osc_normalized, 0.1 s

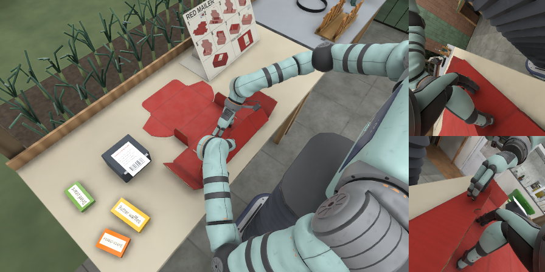R 442 -15 13, 1 2 -100, 0 100 2, 81, tips 11 -7 104, 18 86 105, 2 88 104. L 379 74 44, 26 -1 -97, 13 99 2, 58, tips 12 -3 104, 18 -73 106, 3 -74 105. Base. Camera 166 457 829, 33 -42 -84, -76 -65 3

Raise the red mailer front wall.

[-0.004, -0.002, -0.002, 0.000, 0.000, 0.000, -0.62, -0.001, 0.020, 0.006, -0.001, -0.015, 0.006, 0.001, -0.011, 0.002, -0.003, 0.000, -0.001, 0.000, 0.000, 0.000, -0.45, 0.000, 0.000, 0.000, 0.000, 0.000, 0.000, 0.000, 0.000, 0.000, 0.000, 0.000, 0.000]
